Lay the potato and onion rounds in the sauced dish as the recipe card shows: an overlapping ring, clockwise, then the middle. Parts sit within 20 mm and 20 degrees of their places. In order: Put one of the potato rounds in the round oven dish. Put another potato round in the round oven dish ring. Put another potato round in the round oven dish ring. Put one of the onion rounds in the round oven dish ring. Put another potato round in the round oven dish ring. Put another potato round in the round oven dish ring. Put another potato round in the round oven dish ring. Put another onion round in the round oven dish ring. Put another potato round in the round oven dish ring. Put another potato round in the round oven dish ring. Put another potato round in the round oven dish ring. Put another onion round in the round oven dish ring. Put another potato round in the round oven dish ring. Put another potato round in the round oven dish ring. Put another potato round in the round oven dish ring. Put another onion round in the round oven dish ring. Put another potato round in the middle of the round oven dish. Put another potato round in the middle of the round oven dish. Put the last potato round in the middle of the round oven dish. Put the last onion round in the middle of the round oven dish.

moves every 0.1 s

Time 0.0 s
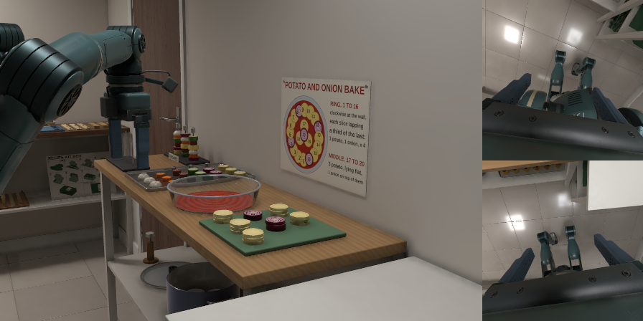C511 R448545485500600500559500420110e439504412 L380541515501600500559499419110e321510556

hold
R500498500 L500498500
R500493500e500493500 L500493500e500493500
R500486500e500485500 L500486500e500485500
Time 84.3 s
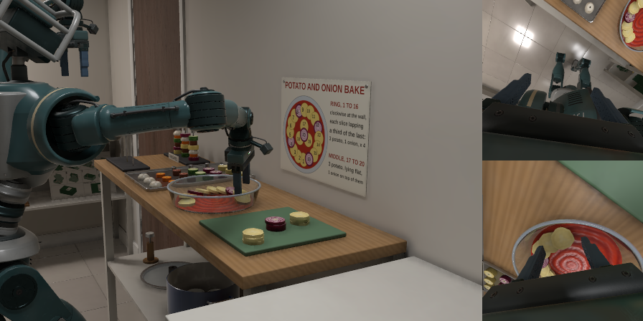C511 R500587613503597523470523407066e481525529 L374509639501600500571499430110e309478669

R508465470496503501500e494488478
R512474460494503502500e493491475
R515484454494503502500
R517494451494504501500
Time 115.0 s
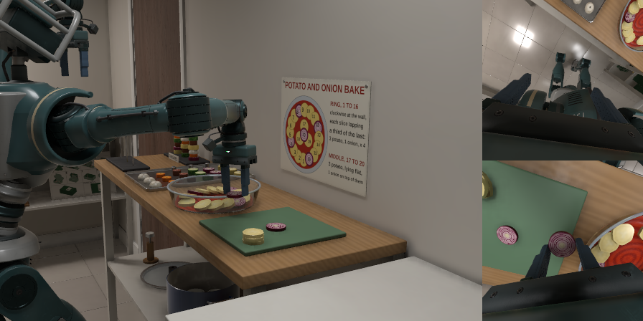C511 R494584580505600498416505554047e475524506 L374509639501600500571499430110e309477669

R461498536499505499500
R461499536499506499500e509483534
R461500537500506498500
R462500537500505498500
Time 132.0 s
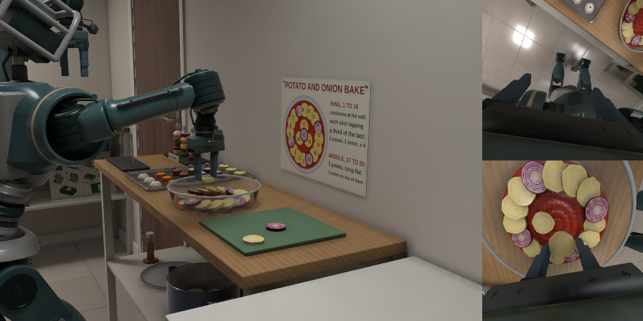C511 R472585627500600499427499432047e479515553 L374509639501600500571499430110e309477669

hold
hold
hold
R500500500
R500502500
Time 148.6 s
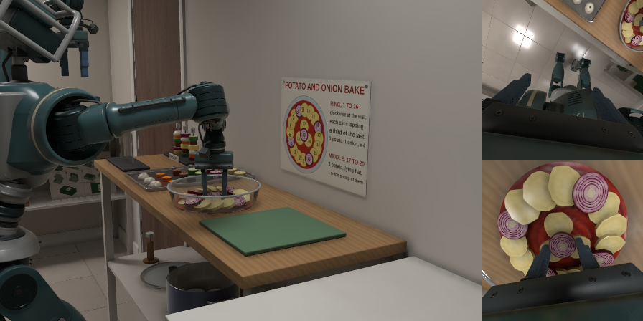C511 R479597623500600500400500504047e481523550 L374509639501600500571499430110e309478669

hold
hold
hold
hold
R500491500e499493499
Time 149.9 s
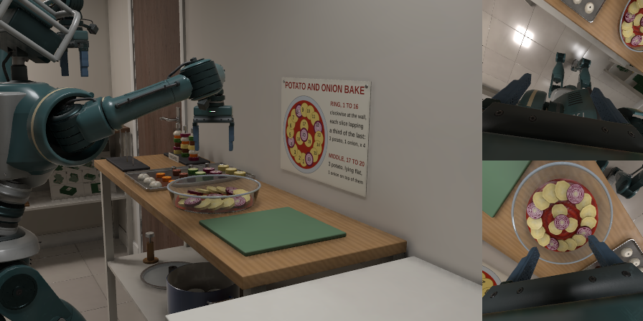C511 R479561625500600500400500504090e477509550 L374509639501600500571499430110e309478669

R500477503e495488504
R500489502
R500497500
hold
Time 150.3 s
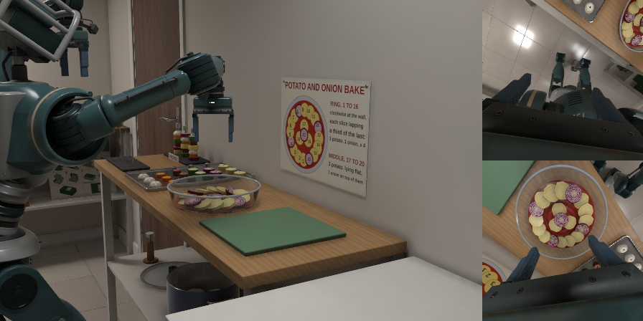C511 R479556626500600500400500504090e476505551 L374509639501600500571499430110e309477669

hold
hold
hold
hold
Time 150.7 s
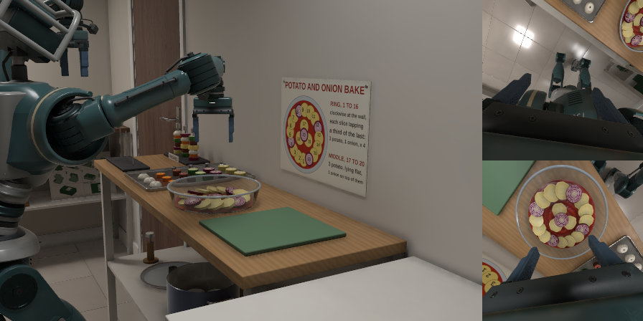C511 R479556626500600500400500504090e476505551 L374509639501600500571499430110e309477669

hold
hold
hold
hold
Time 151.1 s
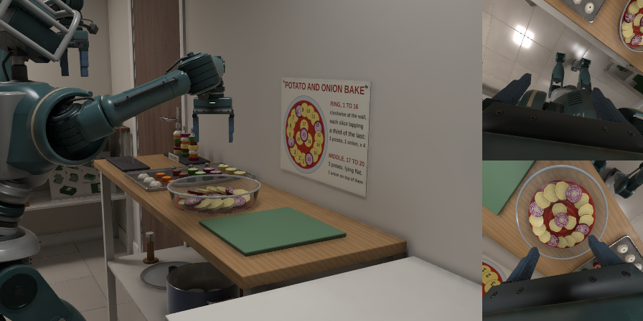C511 R479557626500600500400500504090e476505551 L374509639501600500571499430110e309477669

done
